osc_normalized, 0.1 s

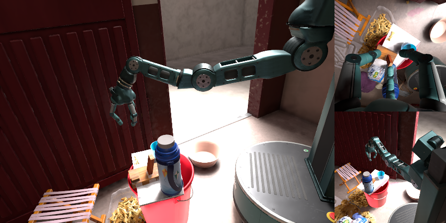R 721 151 561, -1 1 -100, -85 -52 0, 50, tips 0 -33 153, 28 16 152, -29 17 153. Camera 291 795 979, 32 -83 -46, -95 -31 -9

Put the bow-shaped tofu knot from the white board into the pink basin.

[0.000, 0.000, -0.044, 0.000, 0.000, 0.000, 0.33, 0.000, 0.000, 0.000, 0.000, 0.000, 0.000, 0.000, 0.000, 0.000]
